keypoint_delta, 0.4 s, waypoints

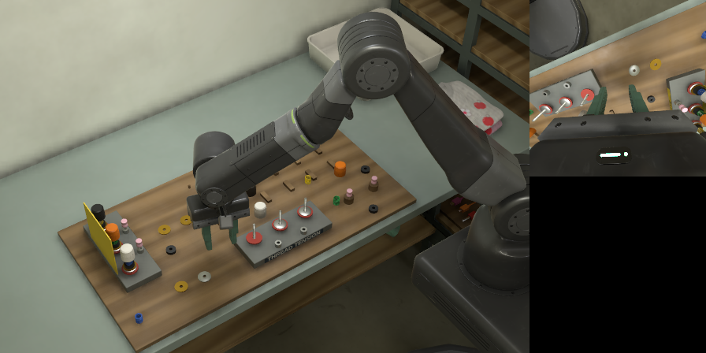R -90 1214 1052, 1 100 0, -95 1 -31, 39. Base. Camera 2091, 0 70 71, 100 0 0

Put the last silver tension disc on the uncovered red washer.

R464539474494501508502500490 B500500500
